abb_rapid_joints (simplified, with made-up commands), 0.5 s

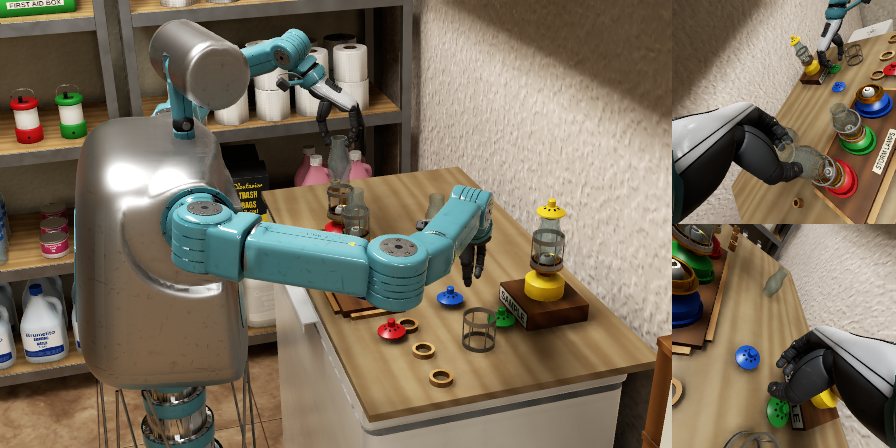R joints 91 33 -86 83 88 -53 -6, 584 -93 113, 0 0 -100, 57 82 0, 23, tips 15 28 124, 21 68 125, 4 65 125. L joints 104 76 -68 127 90 -79 30, 425 274 280, 0 0 -100, -91 41 0, 29, tips 15 -21 124, 21 -65 125, 4 -66 125. Torso joints 296. Base. Camera -33 -1480 957, 22 87 -44, 97 -26 -2
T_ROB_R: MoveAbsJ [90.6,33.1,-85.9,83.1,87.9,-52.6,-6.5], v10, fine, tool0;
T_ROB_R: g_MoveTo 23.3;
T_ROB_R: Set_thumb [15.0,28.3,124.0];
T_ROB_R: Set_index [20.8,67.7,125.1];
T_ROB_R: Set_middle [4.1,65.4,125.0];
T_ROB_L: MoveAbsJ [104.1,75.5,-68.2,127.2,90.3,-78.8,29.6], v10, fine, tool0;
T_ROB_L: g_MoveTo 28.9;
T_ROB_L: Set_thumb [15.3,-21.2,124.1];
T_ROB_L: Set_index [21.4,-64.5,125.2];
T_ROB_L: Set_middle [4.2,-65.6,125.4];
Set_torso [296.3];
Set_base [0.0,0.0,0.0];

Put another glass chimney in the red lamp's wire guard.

T_ROB_R: MoveAbsJ [86.3,28.1,-80.8,61.4,99.0,-56.2,-34.0], v200, fine, tool0;
T_ROB_R: g_MoveTo 21.9;
T_ROB_R: Set_thumb [15.3,28.2,123.9];
T_ROB_R: Set_index [20.8,65.4,125.1];
T_ROB_R: Set_middle [4.1,65.0,125.0];
T_ROB_L: MoveAbsJ [103.8,75.6,-68.3,127.2,90.2,-78.6,29.5], v10, fine, tool0;
T_ROB_L: g_MoveTo 14.2;
T_ROB_L: Set_thumb [15.6,-31.1,122.1];
T_ROB_L: Set_index [20.9,-58.6,123.5];
T_ROB_L: Set_middle [4.2,-62.4,124.2];
Set_base [0.0,0.1,0.0];
